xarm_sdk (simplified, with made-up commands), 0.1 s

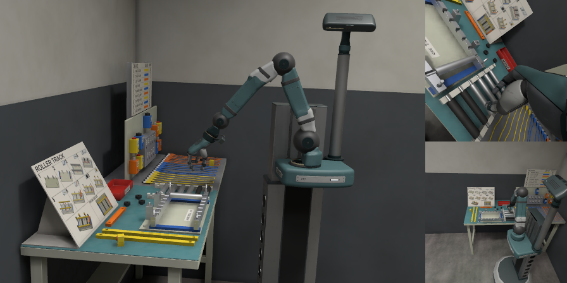R -12 -460 136, -14 9 -99, 3 -99 -10, 13, tips 15 27 125, 15 66 125, 7 43 74. Base. Camera 1882 -541 628, -98 7 -19, 7 100 4
arm.set_servo_cartesian([-11.9, -459.9, 136.4, -174.5, 7.6, 2.5])
arm.set_gripper_position(114)
arm.move_thumb(15.0, 26.9, 124.7)
arm.move_index(15.3, 66.2, 125.2)
arm.move_middle(6.5, 43.3, 74.3)
base.move(0.0, 0.0, 0.0)

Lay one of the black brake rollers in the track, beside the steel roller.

arm.set_servo_cartesian([-27.0, -453.5, 131.1, -178.1, 4.9, -5.4])
arm.set_gripper_position(109)
arm.move_thumb(14.9, 27.1, 124.7)
arm.move_index(15.1, 66.0, 125.1)
arm.move_middle(6.5, 43.4, 74.5)
